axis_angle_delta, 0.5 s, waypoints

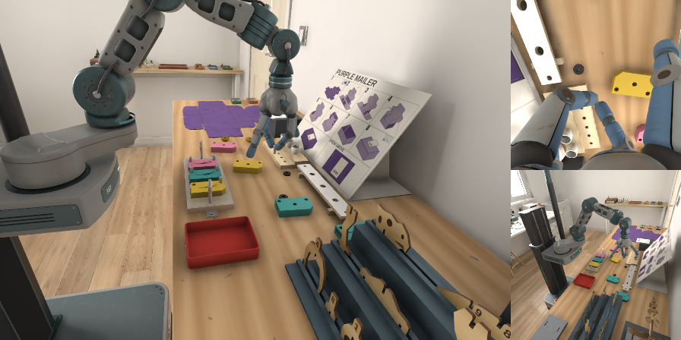R 603 80 882, 1 0 -100, -59 81 0, 3, tips 0 -10 157, 108 0 151, 0 11 157, -108 0 151. Base. Camera 357 -639 1186, 23 86 -46, 97 -23 5

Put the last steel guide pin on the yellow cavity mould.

position: -13.2 -6.0 1.2; rotation: -0.01 0.02 -1.00 20.8; gripper: 0.0; thumb: 0.0 0.9 -0.5; index: -0.9 0.0 0.5; middle: 0.0 -1.5 -0.8; ring: 0.8 0.0 0.5
base: 0.0 0.0 0.0
